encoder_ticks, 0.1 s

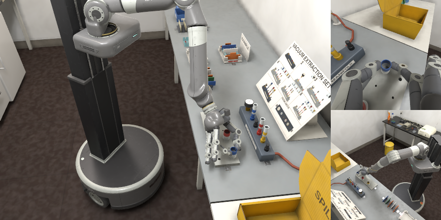R joints -28 76 -35 98 27 -35 134, 784 -104 67, 76 -34 -56, -40 -92 2, 23, tips 0 -24 175, 30 115 165, 0 22 177, -30 114 166. Torso joints 909. Base. Camera 1005 -917 1006, -42 62 -67, 84 54 -3
1731,2911,1650,3158,2354,1651,3568,23,0,-24,175,30,115,165,0,22,177,-30,114,166,909,0,0,2048

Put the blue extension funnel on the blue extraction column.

1727,2878,1650,3179,2339,1655,3559,8,0,-6,169,30,109,169,0,-5,166,-30,107,171,909,0,0,2048
